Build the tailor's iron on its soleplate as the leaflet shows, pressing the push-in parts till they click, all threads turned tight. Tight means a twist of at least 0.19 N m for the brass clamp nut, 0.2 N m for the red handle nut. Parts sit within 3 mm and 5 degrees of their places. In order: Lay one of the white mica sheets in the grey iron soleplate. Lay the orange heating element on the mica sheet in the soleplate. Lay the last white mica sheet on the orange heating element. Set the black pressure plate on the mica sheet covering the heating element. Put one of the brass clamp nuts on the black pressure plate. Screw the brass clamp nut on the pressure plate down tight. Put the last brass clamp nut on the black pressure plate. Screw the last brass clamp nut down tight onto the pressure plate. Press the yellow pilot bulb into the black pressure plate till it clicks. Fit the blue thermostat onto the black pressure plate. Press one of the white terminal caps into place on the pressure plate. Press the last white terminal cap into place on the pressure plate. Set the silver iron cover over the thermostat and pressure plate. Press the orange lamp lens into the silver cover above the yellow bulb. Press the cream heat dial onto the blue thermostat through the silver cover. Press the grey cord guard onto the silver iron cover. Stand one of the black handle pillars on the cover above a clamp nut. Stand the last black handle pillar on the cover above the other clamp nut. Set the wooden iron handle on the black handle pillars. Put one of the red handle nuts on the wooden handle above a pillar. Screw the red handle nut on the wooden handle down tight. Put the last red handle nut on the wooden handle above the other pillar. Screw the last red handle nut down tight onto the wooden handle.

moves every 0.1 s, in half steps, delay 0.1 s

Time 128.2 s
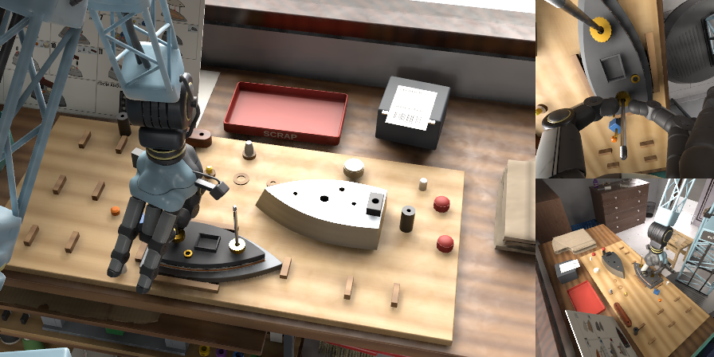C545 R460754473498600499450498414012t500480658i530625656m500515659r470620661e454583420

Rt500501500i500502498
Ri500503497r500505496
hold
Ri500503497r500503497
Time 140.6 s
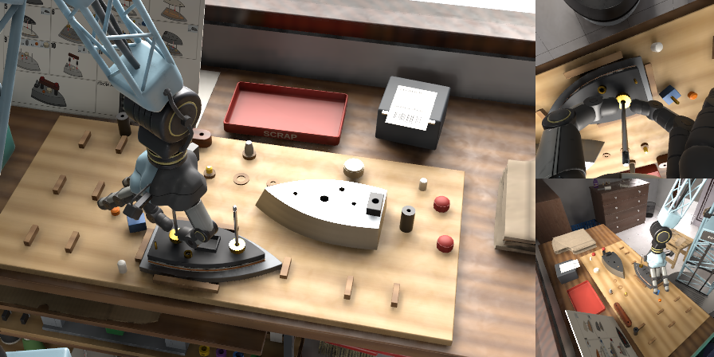C545 R460755474497600503412496548015t500479659i530627654m500518661r470626655e435582429

R500500497500374500500
R500502497500376500500
R500506497500376500500
R500510500500412500500e530510497
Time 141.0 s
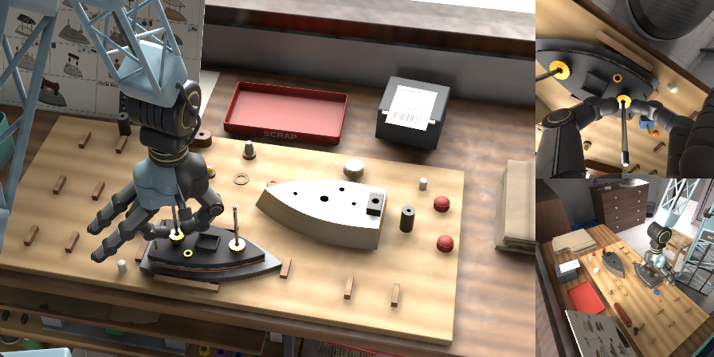C545 R460755473497600499407497463015t500480658i530627654m500518661r470626655e445583425

R500514500500502500500e501508512
R497514502498584501500e474506522
R496512501498624501500e461504525
R498512501500630503500e456504525
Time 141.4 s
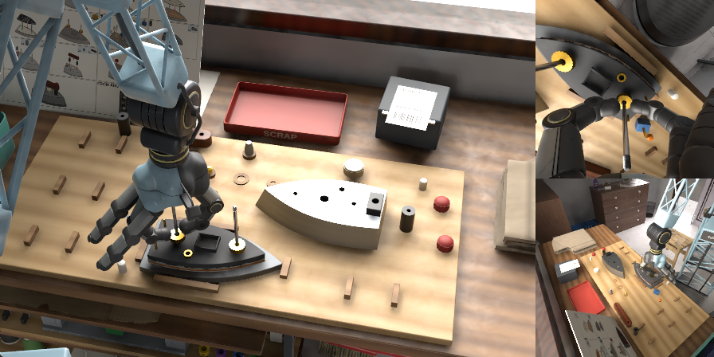C545 R460756474497600500404497471014t500481656i530627654m500519661r470626655e446583425

R498512501500630500500e454504525
R498512501500630500500e452506526
R498512501500632500500e448508527
R500512500501630502500e446510528
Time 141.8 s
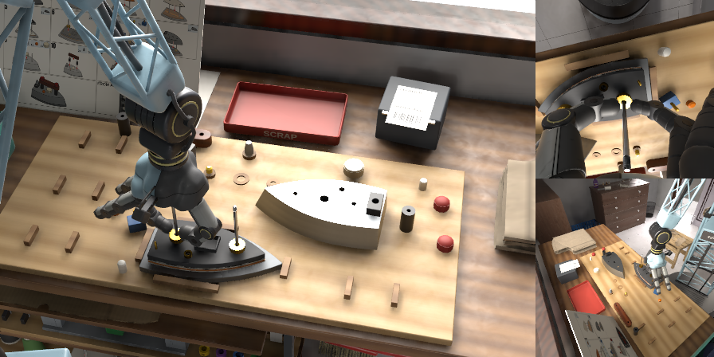C545 R460756474498600503417496556015t500481656i530627654m500519661r470626655e437583429

R500510500501628502500
R500510500501624502500
R501512502500622500500
R501512502500618500500
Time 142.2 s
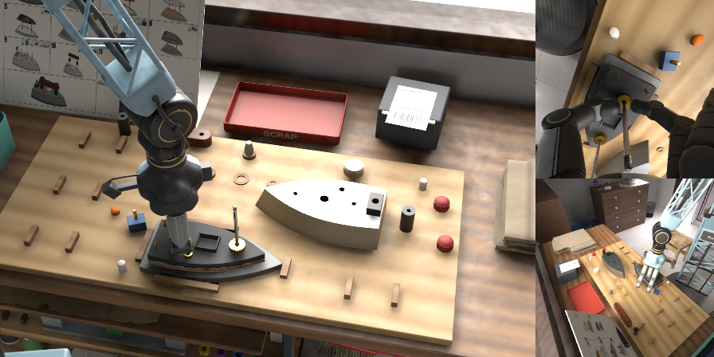C545 R461756474500600505488495599015t500481655i530627654m500519661r470626655e425584433

R501510502500614500500
R501510502500612500500e431526535
R501508502500608500500e428528534
R501504502502604499500e427528530
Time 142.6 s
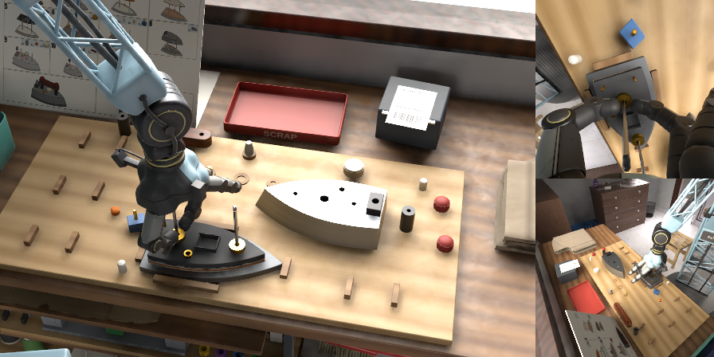C545 R461756473502600503560496580015t500481655i530627654m500519661r470626655e413587438

R501500502502588499500
R500498503500522497500
R500496503500450497500
R500494503502406499500
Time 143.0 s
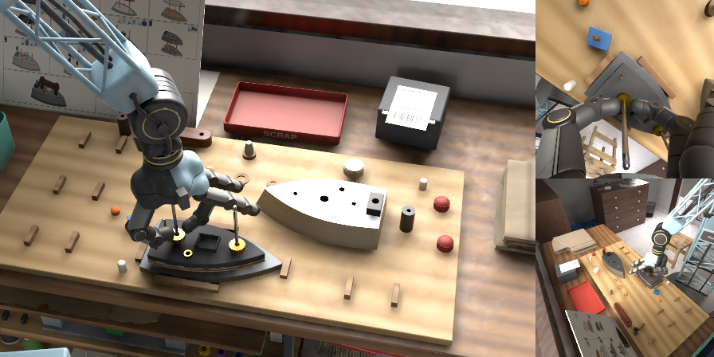C545 R461756474503600502584496554014t500481657i530627654m500518661r470626655e402591442

R501496502502396499500
R498498501500394500500
R498500501500394500500
R498500501500392500500e560486477
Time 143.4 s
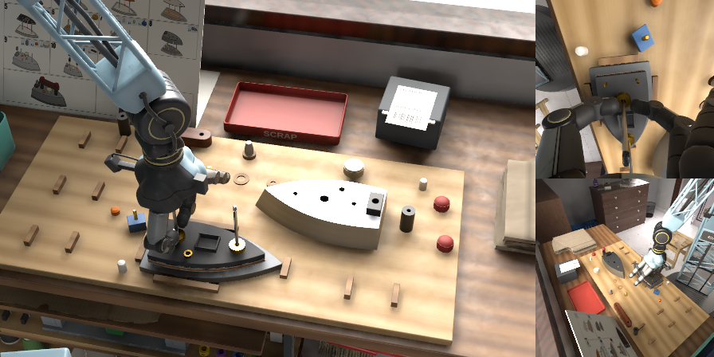C545 R461755474502600504527496596016t500479659i530627654m500518661r470626655e415586436

R498500501500388500500
R497500500500384500500
R499500498501380502500
R499500498501376502500e559496478
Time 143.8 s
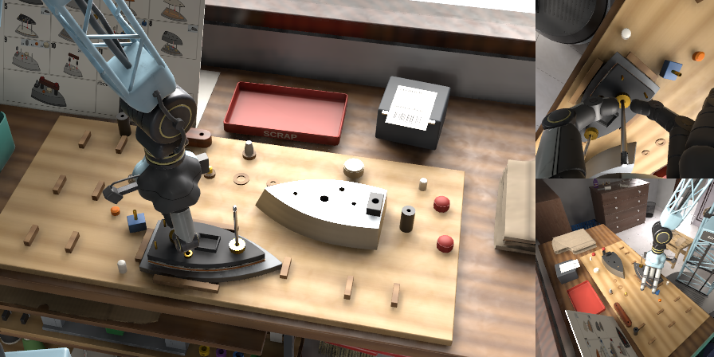C545 R460755474499600504450496587016t500479659i530627654m500518661r470626655e427583432

R499500498500374500500
R497500500500374500500
R500500497500376500500
R502500496500376500500
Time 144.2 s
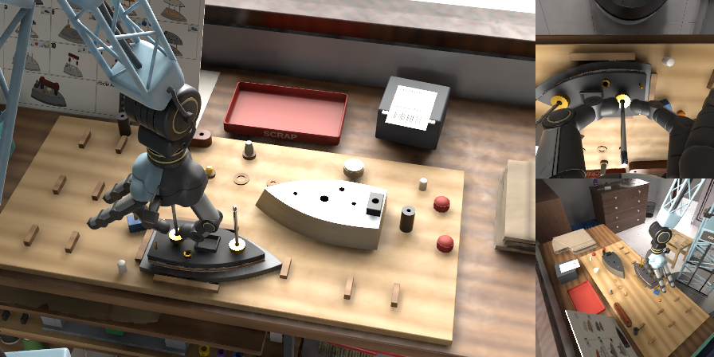C545 R460755474497600502401496517016t500479659i530627654m500518661r470626655e438583428

R500508497500376500500
R499516498500378500500e546514498
R500516500500414500500e531512504
Re515510506
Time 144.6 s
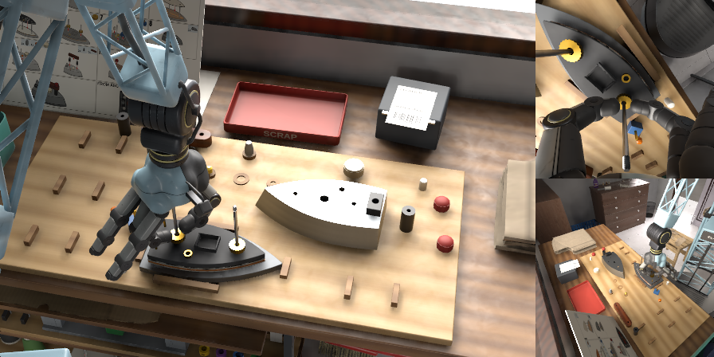C545 R460756473497600499423497437015t500481656i530627654m500519661r470626655e448584425

R497512500498494501500
hold
hold
R497512500498550501500
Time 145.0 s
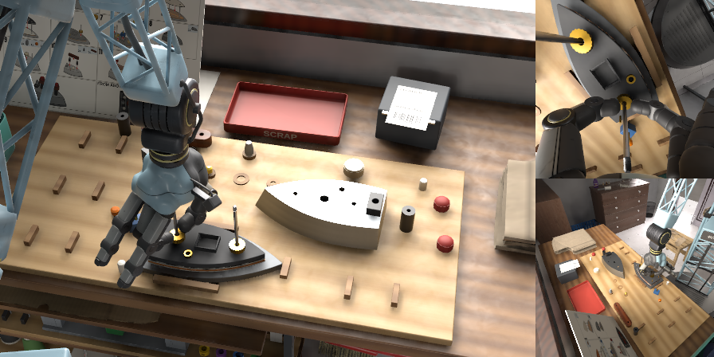C545 R461756473497600498428497430015t500481656i530627654m500519661r470626655e450584424

R496512501498600501500e468504521
R496512501498628501500e455502524
R496512501498630501500e454504525
R497512500498630501500e455504527
